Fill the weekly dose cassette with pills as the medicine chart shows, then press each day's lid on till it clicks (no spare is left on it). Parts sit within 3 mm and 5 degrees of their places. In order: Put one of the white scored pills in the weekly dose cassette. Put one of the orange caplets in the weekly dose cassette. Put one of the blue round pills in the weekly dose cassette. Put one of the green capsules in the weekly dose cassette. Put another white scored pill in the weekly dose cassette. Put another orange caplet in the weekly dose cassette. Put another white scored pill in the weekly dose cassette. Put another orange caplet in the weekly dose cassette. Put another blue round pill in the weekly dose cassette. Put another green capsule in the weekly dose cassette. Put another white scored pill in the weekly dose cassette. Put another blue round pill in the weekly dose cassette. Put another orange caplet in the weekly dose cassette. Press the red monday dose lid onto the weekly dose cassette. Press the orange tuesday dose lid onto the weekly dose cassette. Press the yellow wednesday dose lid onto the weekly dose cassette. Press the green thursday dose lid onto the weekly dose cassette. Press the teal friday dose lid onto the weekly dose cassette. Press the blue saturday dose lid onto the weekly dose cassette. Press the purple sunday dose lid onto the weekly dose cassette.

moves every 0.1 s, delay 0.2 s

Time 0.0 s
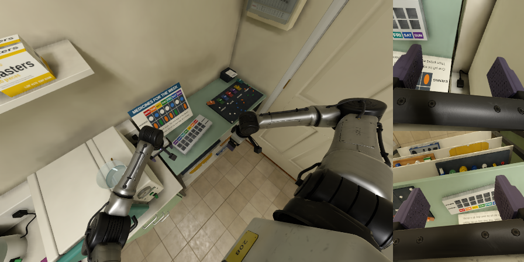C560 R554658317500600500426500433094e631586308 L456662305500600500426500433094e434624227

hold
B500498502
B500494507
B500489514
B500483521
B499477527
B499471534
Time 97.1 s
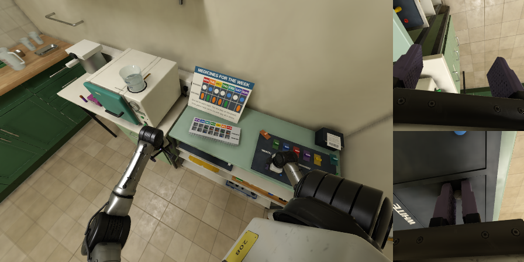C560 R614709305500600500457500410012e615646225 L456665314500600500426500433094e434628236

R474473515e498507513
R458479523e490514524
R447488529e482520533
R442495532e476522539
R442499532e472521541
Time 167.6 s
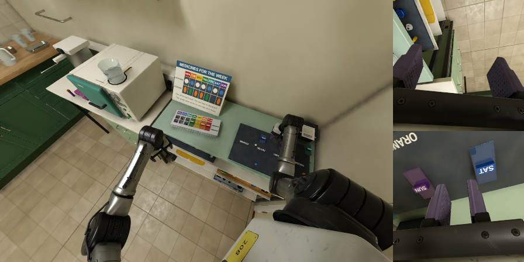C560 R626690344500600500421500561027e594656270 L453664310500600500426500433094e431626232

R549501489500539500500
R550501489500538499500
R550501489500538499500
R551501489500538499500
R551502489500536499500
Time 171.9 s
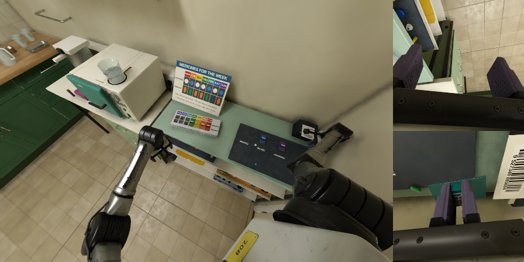C560 R678691333500600501533499594012e613641285 L453664310500600500426500433094e431626232

R454495510
R460497509
R472498507
R483499504
R493500502
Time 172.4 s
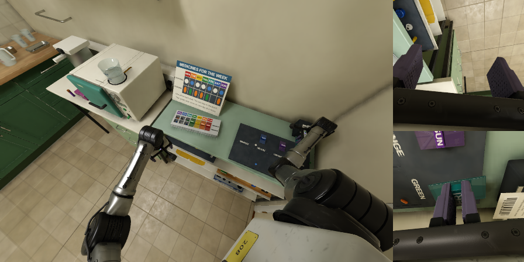C560 R656687338500600500533500594012e596651284 L453664310500600500426500433094e431626232

hold
hold
hold
B504502500
B515506500
R498500500500499500500 B529511501
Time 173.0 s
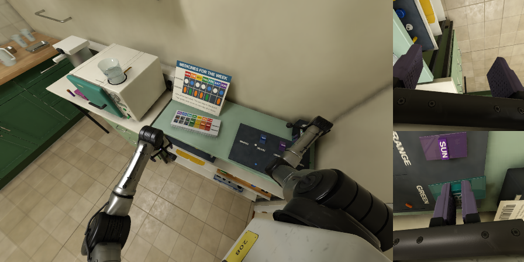C560 R653687338500600500533500594012e593652284 L453664310500600500426500433094e431626232

B541516502
B548519502
B552521502
B549520502
B541516501
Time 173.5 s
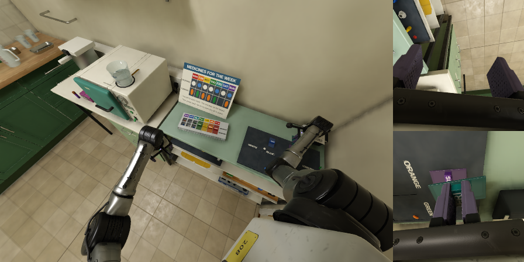C560 R651687339500600500532500595012e592652284 L452664310500600500426500433094e430626232

B529511501
B514505500
hold
hold
hold
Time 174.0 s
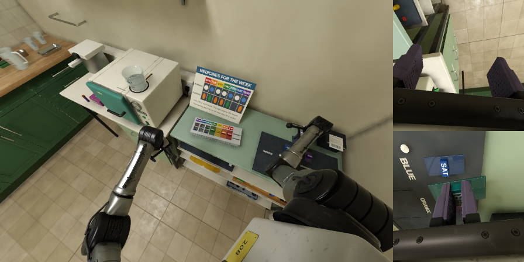C560 R655688341500600500533500594012e596654287 L456665315500600500426500433094e434628236

hold
hold
hold
R494500501
R486500503
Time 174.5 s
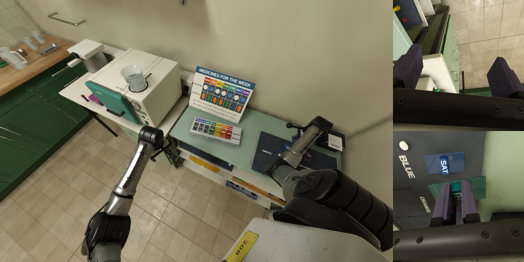C560 R656688341500600500533500594012e596653287 L456665314500600500426500433094e434628236

R473501506
R461501509
R449502512
R441502514
R438502514
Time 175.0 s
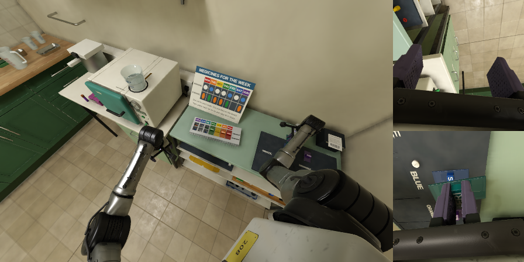C560 R645688344500600500533500594012e588656287 L456665314500600500426500433094e434628236

R438501515500499500500
R438501515
R438501514
R438502514500499501500
R437502515e464497498
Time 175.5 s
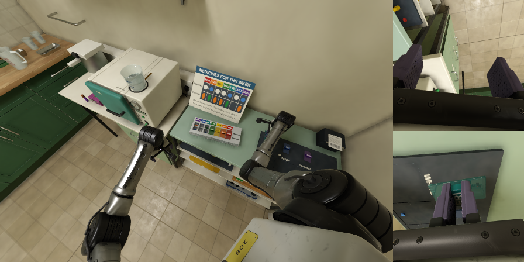C560 R612689351501600500532500595012e565659286 L456665314500600500426500433094e434628236

R438501515
R439501514
R438502514500499500500
R438502514
R439501514
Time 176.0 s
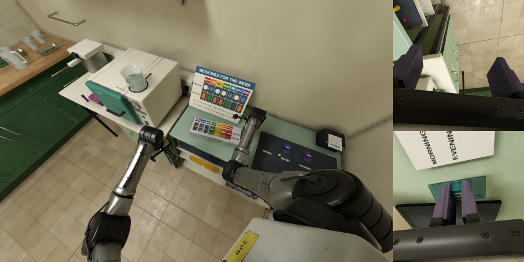C560 R578690359500600500531500595012e545657286 L456665314500600500426500433094e434628236

R439501515500499501500
R438501514
R438501514
R441504514
R446508513
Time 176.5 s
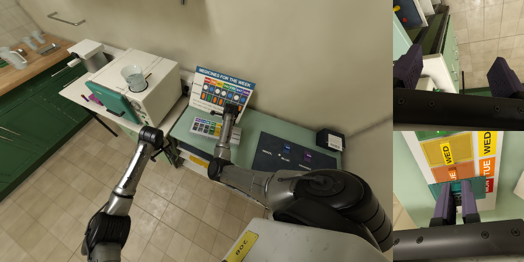C560 R544690367500600500530500595012e528651288 L456665314500600500426500433094e434628236

R460516509
R476522505
R490521502
R498515500
R501508500
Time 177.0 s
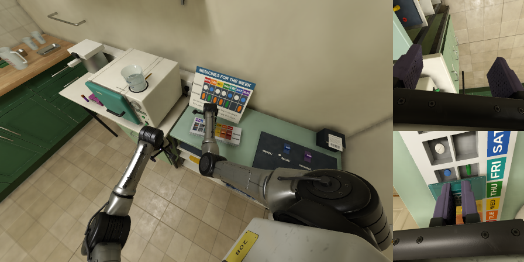C560 R520697373500600500530500596012e520644292 L456665314500600500426500433094e434628236

hold
hold
hold
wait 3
R500502500
R500504500
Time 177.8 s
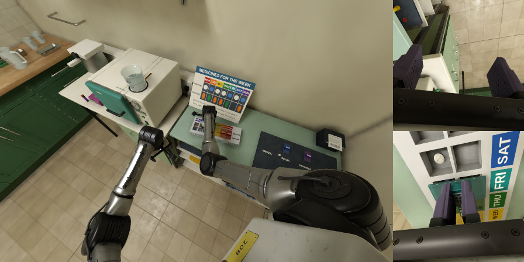C560 R519701373500600500530500595012e520645292 L456665314500600500426500433094e434628236

R501505500
R501505500
R500504500
R500504500
R500505500
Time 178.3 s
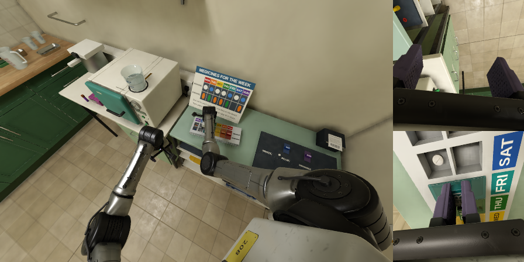C560 R519703373499600500530500596012e521645292 L456665314500600500426500433094e434628236

hold
R500503500
R500501500
R500499500
R500498500
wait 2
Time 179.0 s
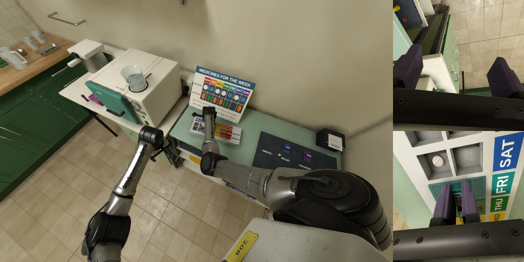C560 R519703373500600500530500596012e521645292 L456665314500600500426500433094e434628236

R500500500
hold
hold
hold
R500500500500500500515
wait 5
R500497500
R501491500
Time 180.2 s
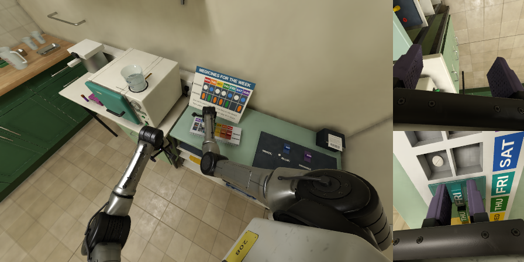C560 R519703373500600500530500596027e521645292 L456665314500600500426500433094e434628236

R504484499
R514478496
R528479492
R545486488500501499500
R556494484
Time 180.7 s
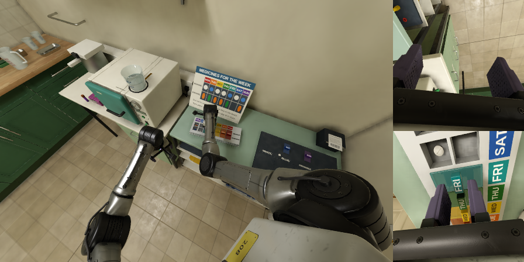C560 R522697372500600500530500596027e520645291 L456665314500600500426500433094e434628236

R561499483500502500500
R561500483500502500500
R562500484499502500500
R562500483499503500500
R562500483500503499500
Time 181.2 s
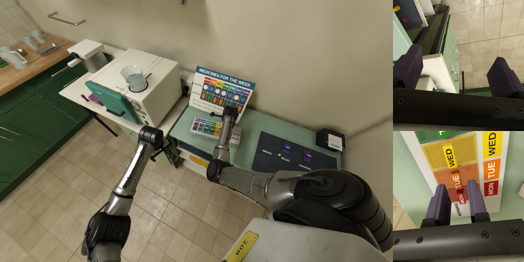C560 R551693364500600501532499595027e529652285 L456665314500600500426500433094e434628236

R562501483500502499500
R561501483500502500500e536510498
R561499484500503500500e537509499
R562499483500503500500e537506500
R561500484500502500500e537504500
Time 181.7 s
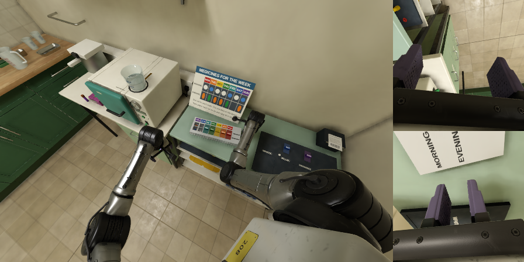C560 R584693355500600500536500593027e546658284 L456665314500600500426500433094e434628236

R561500484500502500500
R561500483499503500500
R562500483500503499500
R561500483500502499500
R560501483
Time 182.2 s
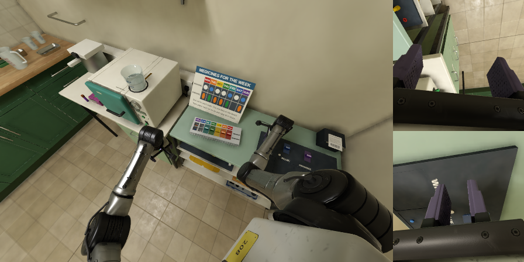C560 R617693346499600500541500591027e567660284 L456665314500600500426500433094e434628236

R556503485500501500500
R545508488
R530512492
R514515495
R504512498
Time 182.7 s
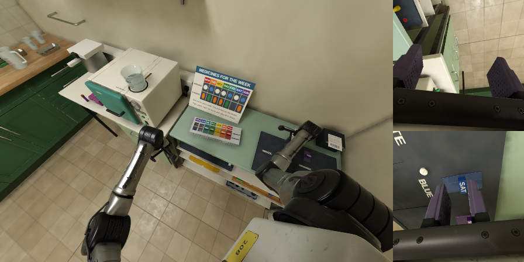C560 R648694338500600500543500590027e587657284 L457665314500600500426500433094e434628236

R500507500
hold
hold
hold
R499503500
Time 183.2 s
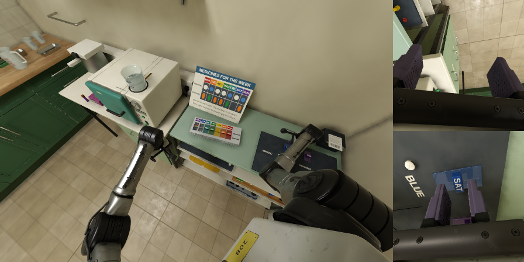C560 R652699336500600500543500590027e590657283 L456665314500600500426500433094e434628236

R499507500
R500511500
R500514500
R500512500
R500508500
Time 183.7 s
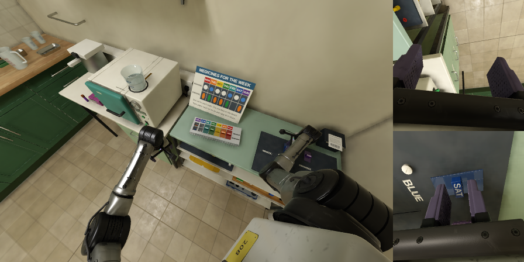C560 R652703337500600500543500590027e590657283 L456665314500600500426500433094e434628236

R500504500
hold
hold
R500500500500500500473
hold
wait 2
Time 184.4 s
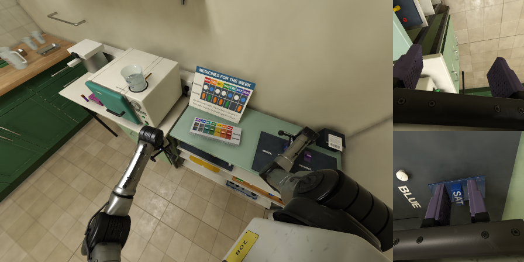C560 R652706337500600500543500590027e590657283 L456665314500600500426500433094e434628236

hold
hold
R500499500
R500494500
R499487500
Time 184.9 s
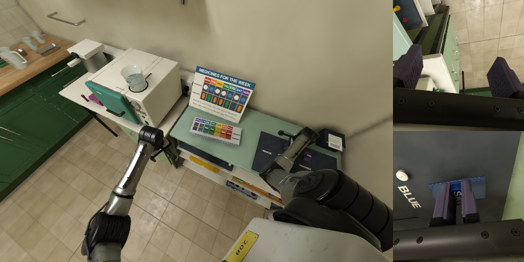C560 R652706337500600500543500590012e590657283 L456665314500600500426500433094e434628236

R495475501
R488467503500498500500
R473471508500492500500
R458480512500484500500e482506494
R449490514499474501500e483508488
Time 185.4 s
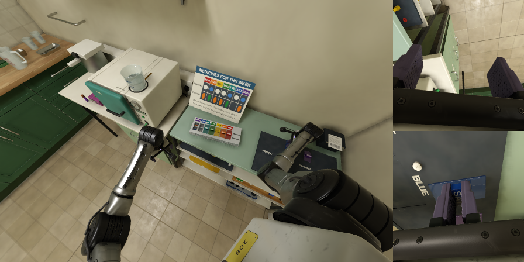C560 R648694337501600500541499591012e588657283 L456665314500600500426500433094e434628236

R449497514499466501500
R452500513500463501500
R453501513500462501500
R453501513500462500500
R453501513500462500500
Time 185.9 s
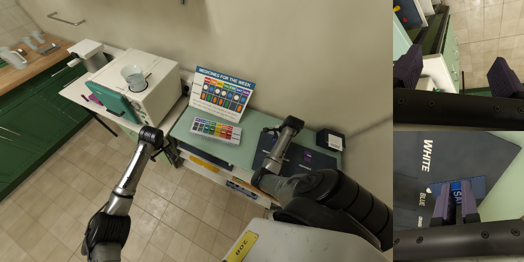C560 R622690345500600500487500599012e580661278 L456665314500600500426500433094e434628236

R454501513500462501500
R454501513500462501500
R454500513500462501500
R454500513500462500500
R454500513500463500500
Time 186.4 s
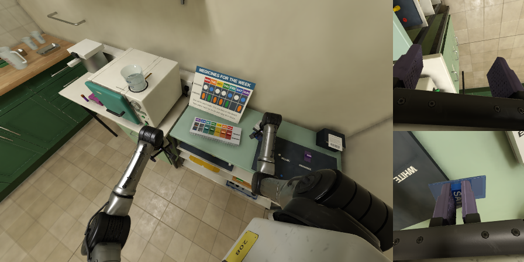C560 R597690352501600500425500566012e579662274 L456665314500600500426500433094e434628236

R455501513500463501500
R454501513500462501500
R454500513500462500500
R454500513500463500500
R454500513500463501500
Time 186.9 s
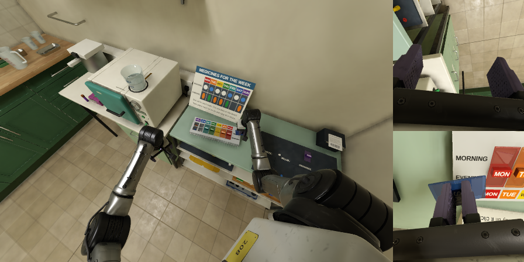C560 R572690359501600500400501502012e580661278 L456665314500600500426500433094e434628236

R454500513500463501500
R455500513500463500500
R455499513500463500500
R454499513500463501500
R450500514500464501500
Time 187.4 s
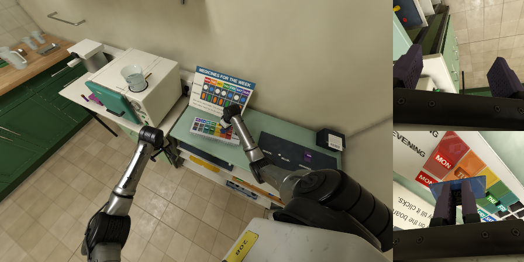C560 R547690366501600500423501437012e579657289 L456665314500600500426500433094e434628236

R446501515500467500500
R443503516500477500500
R446506515500487501500
R459514511
R475521507
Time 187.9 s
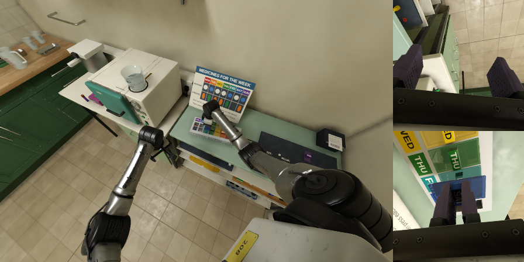C560 R519691374500600500468500405012e567650305 L456665314500600500426500433094e434628236

R489520503
R497514500
R500508499
hold
hold
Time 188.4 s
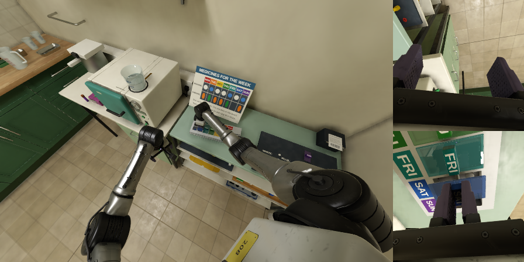C560 R509700376499600500471500404012e555647309 L456665314500600500426500433094e434628236

hold
R501500500500500499500
R501501500500499499500
R501502500
R500504500
R500505500
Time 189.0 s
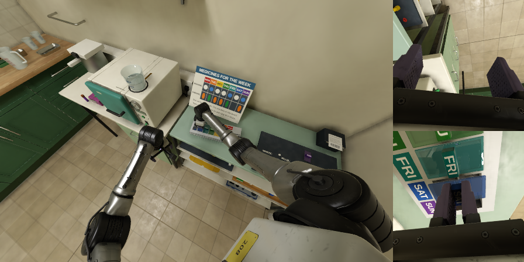C560 R510700376500600500471500404012e555647309 L456665314500600500426500433094e434628236

R500504500
R500504500
R500505500
R500505500
R500506499
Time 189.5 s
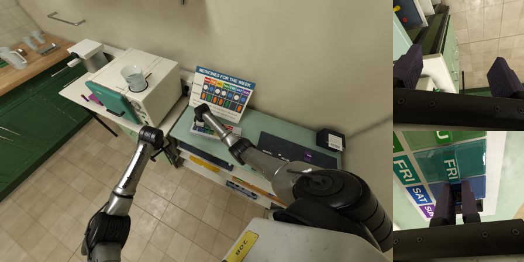C560 R510702376500600500471500404012e555647309 L456665314500600500426500433094e434628236

R500504499
R500502499
R500500499
R500499500
R500498500
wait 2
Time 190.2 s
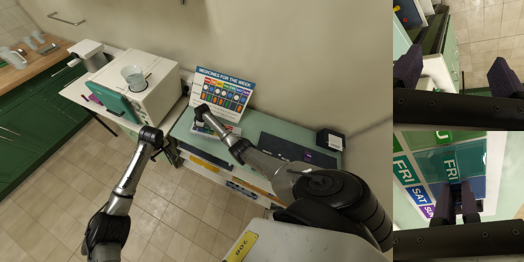C560 R510703376500600500471500404012e555647309 L456665314500600500426500433094e434628236

R500500500
hold
hold
hold
R500500500500500500515
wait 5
R500497500
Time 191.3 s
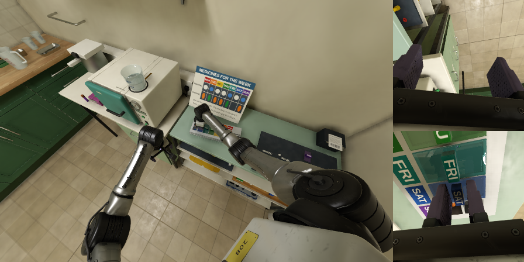C560 R510703376500600500471500404027e555647309 L456665314500600500426500433094e434628236

R500490500
R506483498
R517478495
R532480490500503500500
R548488485500509500500
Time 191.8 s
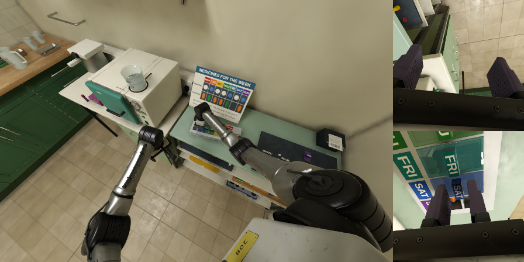C560 R510699376500600500471500404027e557647308 L456665314500600500426500433094e434628236

R558496482500517500500
R560499481500527500500
R557500482499535500500
R555501483499538500500e519513468
R554501483500538500500
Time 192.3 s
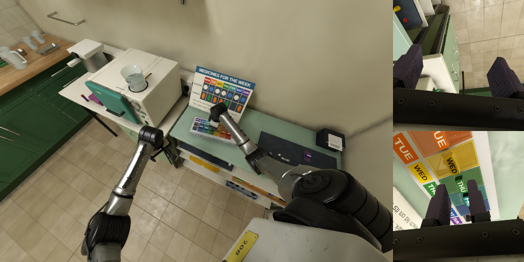C560 R535692368500600501448501414027e577654297 L456665314500600500426500433094e434628236

R553501483500538500500
R554501483499539499500
R553501484499539500500
R552501484500538500500
R553501483500538499500
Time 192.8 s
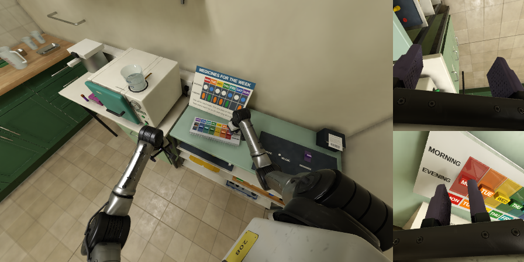C560 R565692359500600500405500469027e585659281 L456665314500600500426500433094e434627236

R553500483500538499500
R553500484500538500500
R553501484500538500500
R553501484499538500500
R553501483499538500500
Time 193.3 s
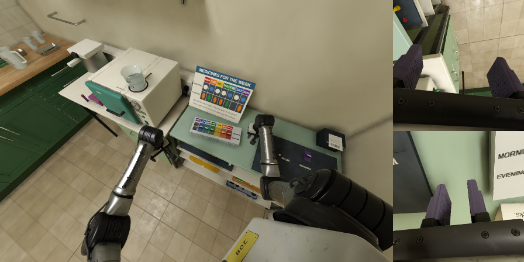C560 R593692350500600501408499540027e587661270 L456665314500600500426500433094e434628236

R553500484500538499500
R552500484500538499500
R552500484500538500500
R552501485500538500500
R553501484500538499500
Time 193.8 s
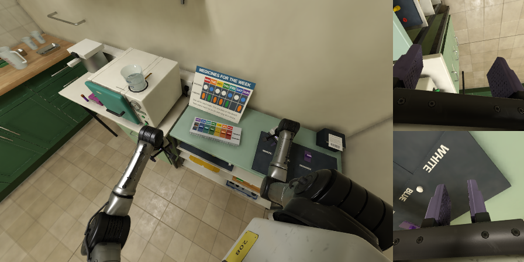C560 R622692341500600500457500590027e587661269 L456665314500600500426500433094e434628236

R554500484500537499500
R557500483500535500500
R560500483500529500500
R561500482500519500500
R558503483500510499500
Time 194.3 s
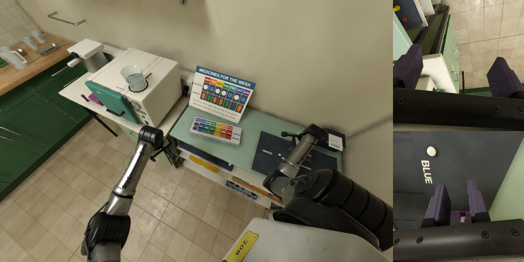C560 R652693331500600500525500597027e594658275 L456665314500600500426500433094e434628236

R548508486
R534512490
R517514495
R506513499
R501508500
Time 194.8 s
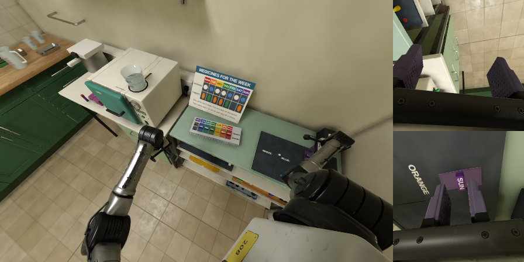C560 R679695323500600500543500590027e611650277 L456665314500600500426500433094e434628236

hold
hold
hold
R499503501
R500507501
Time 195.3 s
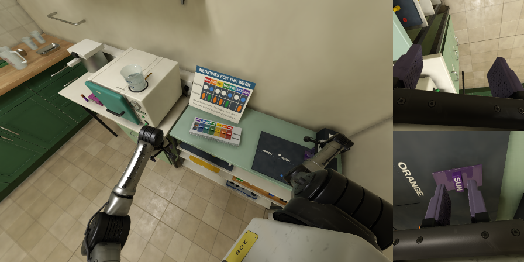C560 R681699322500600500543500590027e612649278 L456665314500600500426500433094e434628236

R500511500
R500514499
R500512500
R500508500
R500504500
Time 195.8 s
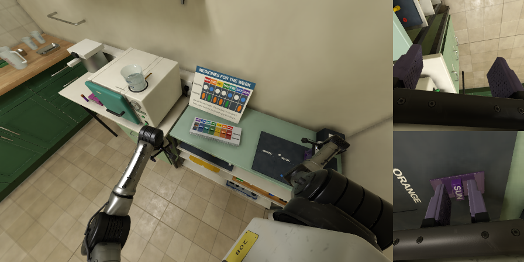C560 R680704322500600500543500590027e613649278 L456665314500600500426500433094e434628236

hold
hold
hold
R500500500500500500473
R500500500
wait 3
